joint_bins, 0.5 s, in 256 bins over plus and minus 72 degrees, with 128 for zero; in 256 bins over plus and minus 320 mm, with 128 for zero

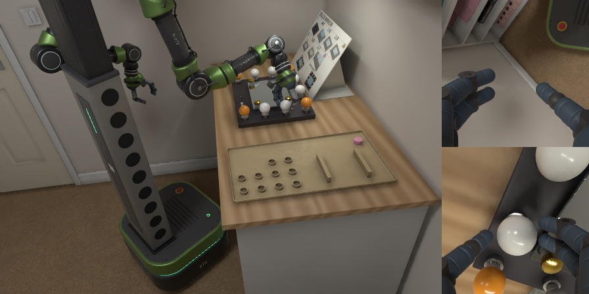R joints 14 5 97 -40 -95 -102, 474 -388 873, 1 0 -100, 13 99 0, 50, tips 0 -34 145, 12 33 146, -12 34 147. L joints -1 -51 132 0 -97 1, 164 219 842, 39 0 -92, -92 0 -39, 46, tips 0 32 145, 12 -31 147, -12 -30 147. Torso joints 692. Base. Camera -439 -1171 1594, 46 65 -61, 75 -65 -12

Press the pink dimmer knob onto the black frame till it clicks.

129 130 136 127 121 121 87 128 130 128 128 126 128 128 126 128 128 128 128 128 128 128 92 128 128 128 128 128 128 128 128 128 128 128 128 128
